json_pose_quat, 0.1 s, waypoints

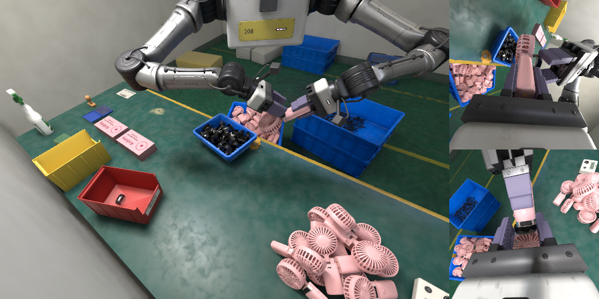R 428 23 1038, 7 84 -53, 100 -8 0, 42. L 433 80 1027, -7 -82 -57, -5 -57 82, 24. Base. Camera 982 -90 1437, -68 -9 -73, -5 100 -8
{"right": {"position": [0.428, 0.023, 1.038], "rotation": [0.326, -0.645, -0.592, -0.355], "gripper": 0.042}, "left": {"position": [0.433, 0.080, 1.027], "rotation": [0.461, 0.886, -0.039, -0.021], "gripper": 0.024}, "base": [0.000, 0.000, 0.000]}

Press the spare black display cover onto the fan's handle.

{"right": {"position": [0.429, 0.026, 1.036], "rotation": [0.324, -0.648, -0.592, -0.351], "gripper": 0.032}, "left": {"position": [0.434, 0.080, 1.027], "rotation": [0.459, 0.887, -0.039, -0.023], "gripper": 0.000}}
